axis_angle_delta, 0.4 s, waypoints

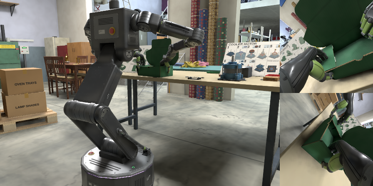R 462 -155 820, 39 -3 -92, 21 98 6, 28, tips 15 27 124, 21 70 125, 4 69 125, -12 65 121, -28 67 109. L 449 72 863, 30 -1 -95, -95 8 -30, 53, tips 16 -13 124, 21 -80 125, 4 -82 124, -13 -77 121, -27 -78 110. Base. Camera -1125 -916 968, 83 53 -18, 54 -84 -1

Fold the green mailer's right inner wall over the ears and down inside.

right position: -0.1 -0.6 -1.3; rotation: -0.76 -0.60 -0.26 8.1; gripper: 0.6; thumb: 0.2 1.5 -0.4; index: 0.0 -1.0 -0.2; middle: 0.0 -0.5 -0.1; ring: 0.0 -0.1 0.0; little: 0.0 -0.1 0.0
left position: -0.2 0.1 -1.8; rotation: -0.13 0.98 -0.14 3.3; gripper: 5.0; thumb: 0.0 -0.2 0.0; index: 0.0 0.0 0.0; middle: 0.1 0.1 0.2; ring: 0.1 0.2 0.1; little: 0.0 0.0 0.0
base: 0.0 0.0 0.0
